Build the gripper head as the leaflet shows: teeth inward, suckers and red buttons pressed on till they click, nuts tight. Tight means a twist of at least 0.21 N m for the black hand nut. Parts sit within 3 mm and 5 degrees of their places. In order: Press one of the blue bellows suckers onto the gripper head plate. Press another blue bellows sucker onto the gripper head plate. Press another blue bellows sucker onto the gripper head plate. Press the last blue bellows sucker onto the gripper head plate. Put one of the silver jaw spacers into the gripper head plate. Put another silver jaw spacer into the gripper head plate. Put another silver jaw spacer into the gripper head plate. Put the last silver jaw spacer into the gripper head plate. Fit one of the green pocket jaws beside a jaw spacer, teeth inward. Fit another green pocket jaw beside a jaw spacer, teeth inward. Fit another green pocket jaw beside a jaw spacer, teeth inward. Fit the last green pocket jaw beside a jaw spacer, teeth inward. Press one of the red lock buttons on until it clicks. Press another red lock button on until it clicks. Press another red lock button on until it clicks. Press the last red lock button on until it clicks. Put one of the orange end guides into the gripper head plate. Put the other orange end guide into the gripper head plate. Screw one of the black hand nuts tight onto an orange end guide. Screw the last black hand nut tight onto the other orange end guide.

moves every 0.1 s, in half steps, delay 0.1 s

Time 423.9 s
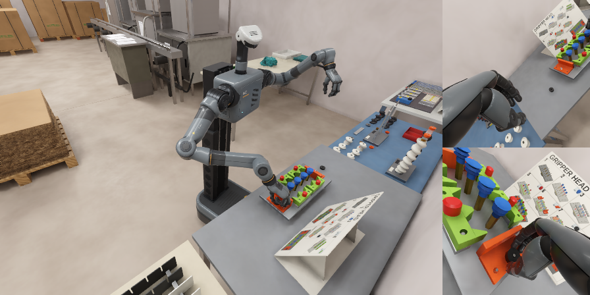C538 R575706408500600500591500458026t516523624i525566625m506567625r487540566e465652438 L668625547500600500456500590022t517473624i525434625m506434624r487460567e619633626

R500500500500506500500i500499499m500495500
R500502500500530500500m500495500
R500500500500558500500t500501500m500495500
R500500502500572500500t500501500m500498500 L500500502
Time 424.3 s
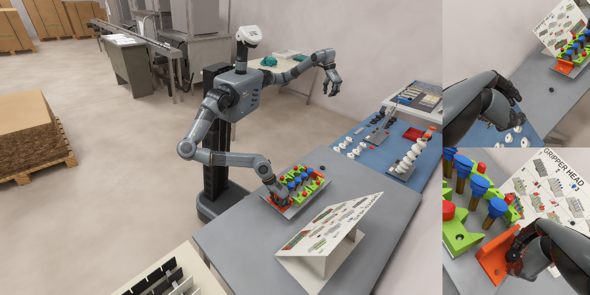C538 R575706408500600501580500440025t517522623i525566625m506562625r487540566e467658442 L668625547500600500456500590022t517473624i525434625m506434624r487460567e619633626

R500500502500576502500t501512498i500495499m500495498r500500499e541558531
R500502502500576502500t503524494i499490497m500490495r500500497
R498502502500576502500t504532489i499485495m500484492
R498500500500576502500r500500497
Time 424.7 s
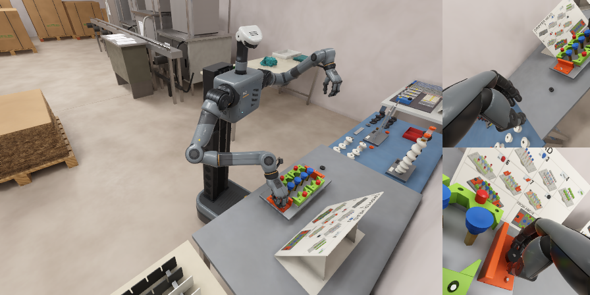C538 R574706408500600501529501404020t514526623i525565624m506560624r487540564e477669449 L668625547500600500456500590022t517473624i525434625m506434624r487460567e619633626

R500500502500570500500t506530490i499483495r500500497
R502500502498546500500t508529490r500500497
Rt510529490m500486494r500500497
R502500502t512530490r500500497
